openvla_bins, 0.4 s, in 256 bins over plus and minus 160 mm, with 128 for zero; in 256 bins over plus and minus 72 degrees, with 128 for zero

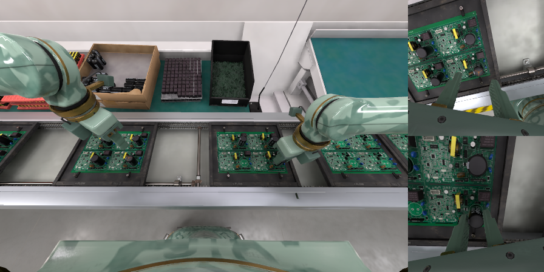R 250 75 437, 0 53 85, 97 -21 13, 24. L -243 13 374, 0 54 84, 88 39 -25, 46. Base. Head 0 57. Camera 496, 0 -54 -84

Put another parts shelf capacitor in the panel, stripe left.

127 126 125 128 128 128 78 128 128 128 128 128 128 107 128 128 128 128 128
